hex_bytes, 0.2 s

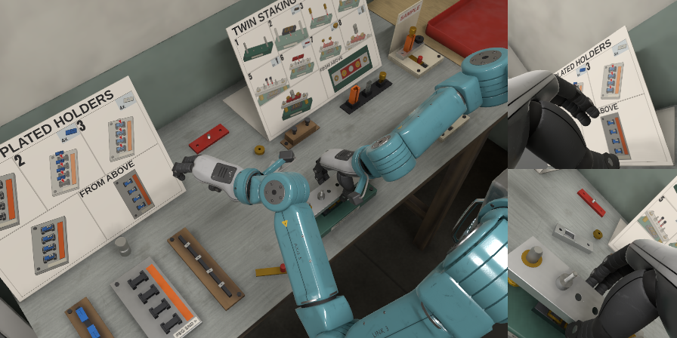R 153 930 632, 0 100 -1, -64 1 77, 44, tips 15 16 125, 21 75 125, 4 75 126. L -126 836 591, -42 84 35, 84 50 -20, 49, tips 15 -15 124, 21 -79 125, 4 -79 125. Base. Camera 1006, -2 81 59, 100 2 0

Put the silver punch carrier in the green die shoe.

80080080080080080083A8007E580380281080180380F8018008008008008008007B0800800800800800800800800800800800800
